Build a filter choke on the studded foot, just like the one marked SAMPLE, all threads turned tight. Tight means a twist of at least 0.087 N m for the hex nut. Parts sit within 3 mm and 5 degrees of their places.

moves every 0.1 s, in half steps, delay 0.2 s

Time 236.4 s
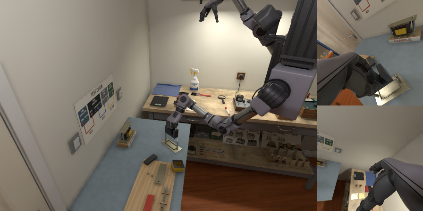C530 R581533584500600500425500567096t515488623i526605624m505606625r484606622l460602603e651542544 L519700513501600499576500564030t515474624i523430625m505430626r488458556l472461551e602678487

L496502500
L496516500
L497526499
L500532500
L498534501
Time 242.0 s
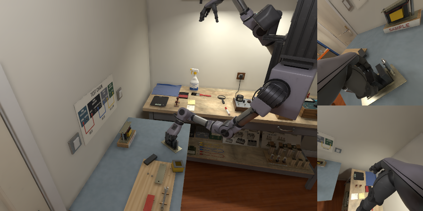C530 R581533584500600500425500567096t515488623i526605624m505606625r484606622l460602603e651542544 L519726513500600500576500564047t515484624i523422625m505422625r488458558l473461554e605681483

Lt500509500i501488500m500489500r500501505
Lt500509501i501489500m500489500r500501504l500500502
Lt500510500i501490500m500489500
Lt500507500m500493500
Li500498500m500498500r500500501
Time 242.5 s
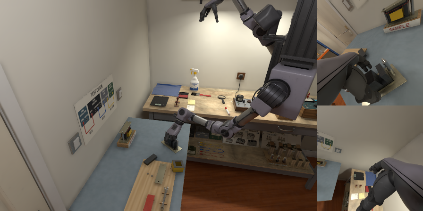C530 R581533584500600500425500567096t515488623i526605624m505606625r484606622l460602603e651542544 L519726513500600500576500564077t515498624i525406625m505407626r489460565l473462559e605681483

Li500502500m500501500
L500498500
L500496500
L500492500
L500486500
L500470500
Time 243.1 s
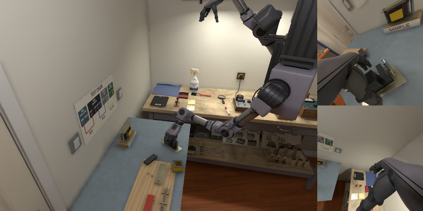C530 R581533584500600500425500567096t515488623i526605624m505606625r484606622l460602603e651542544 L519726513500600500576500564085t515503624i525403625m505403626r489460566l473462559e605681483

L499452498
L501432490
L504422475500504500500
L509440441499514503500
L513468411497526506500
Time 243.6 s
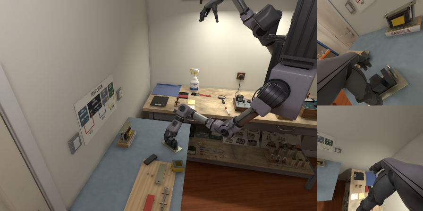C530 R581533585500600500425500567096t515488623i526605624m505606625r484606622l460602603e651542544 L519714512500600500577500564085t515503624i525403625m505403626r489460566l473462559e605681483

L516496393495530508500
L517510390498532508500
L517520390498532508500
L518524392499532510500
L515524396499530510500
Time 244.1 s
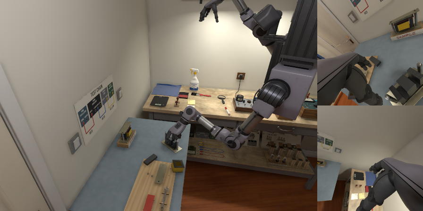C530 R581533584500600500425500567096t515488623i526605624m505606625r484606622l460602603e651542544 L522709488493600499589506544085t515503624i525403625m505403626r489460566l473462559e613690453

L514524401501528509500
L512524414501526506500
L511526428501522506500
L508526451500516504500
L504524472501510502500
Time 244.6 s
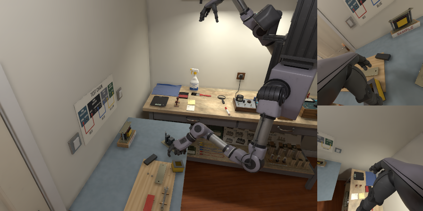C530 R581533584500600500425500567096t515488623i526605624m505606625r484606622l460602603e651542544 L525715463486599501597514519085t515503624i525403625m505403626r489460566l473462559e617680409

L502516487
hold
hold
hold
hold
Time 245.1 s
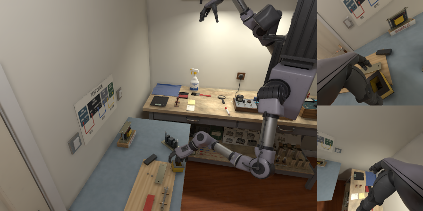C530 R581533584500600500425500567096t515488623i526605624m505606625r484606622l460602603e651542544 L526720457485599503598515514085t515503624i525403625m505403626r489460566l473462559e618676402

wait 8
L503500501
hold
hold
hold
L502512499499498503500
L504524500496498505500
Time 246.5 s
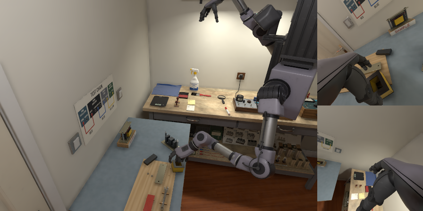C530 R581533584500600500425500567096t515488623i526605624m505606625r484606622l460602603e651542544 L526720457484599503598515514085t515503624i525403625m505403626r489460566l473462559e618676403

L504534500
L500536500
L500532500
L501522502
L500510500
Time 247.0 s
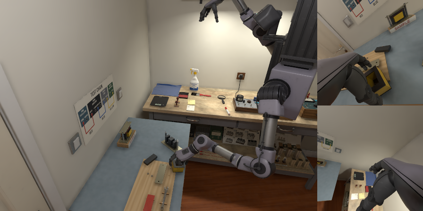C530 R581533584500600500425500567096t515488623i526605624m505606625r484606622l460602603e651542544 L527727457483598501597517514085t515503624i525403625m505403626r489460566l473462559e623680408

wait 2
Lt500497500i500502500m500501500
Lt500493500i499506500m500505500
hold
Lt500494500i499506500m500505500
Lt500494500i499506500m500505500
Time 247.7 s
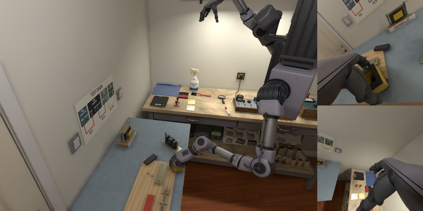C530 R581533584500600500425500567096t515488623i526605624m505606625r484606622l460602603e651542544 L527729457482598501597517514075t515497624i525408625m505407626r489460566l473462559e623681408

Lt500494500i499506500m500505500
Lt500494500i500501500m500505500
Lt500495500m500505500
Lt500499500i500502500m500501499
Lt501484499i499511500m500508499r500500498l500500499
Lt502468494i499519499m500516497r500500497l500500497
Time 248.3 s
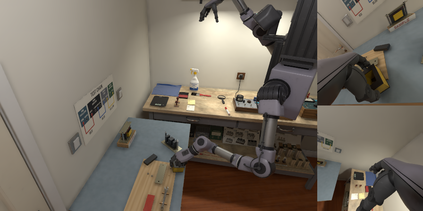C530 R581533584500600500425500567096t515488623i526605624m505606625r484606622l460602603e651542544 L527729457482598501597517514063t515490624i524413625m505412625r489460566l473462559e623681408

Lt503457489i498524498m500522496
Lr500500497
L500494500t504457488i498525497m500523495r500500497l500500498
L500488500l500500498
L498472508500500500500m500522495r500500497l500500498
L496454521500496500500t505456487i498523497l500499498
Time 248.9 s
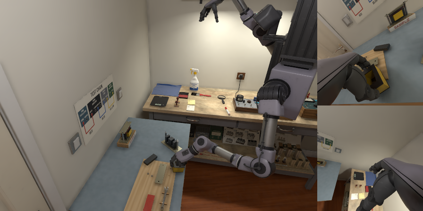C530 R581533584500600500425500567096t515488623i526605624m505606625r484606622l460602603e651542544 L527728457483599501598517514060t514489625i524415626m505414625r489460561l473462555e623680408

L492438549501488497500
L487432573500482493500r500499497l500499498
L485432593500478493500
L483434601500476493500
L484440602500474493500r500499499l500499499
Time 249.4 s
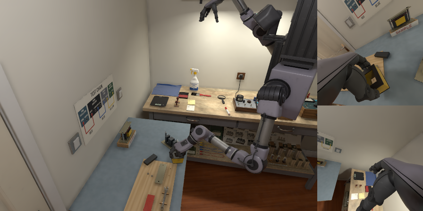C530 R581533584500600500425500567096t515488623i526605624m505606625r484606622l460602603e651542544 L525714471486599499596513526060t514489625i524415626m505414625r488459557l473461552e618688428

L483438605500474493500
L484442607500476493500
L484448607500476493500
L483462610502474492500
L484486602503476494500
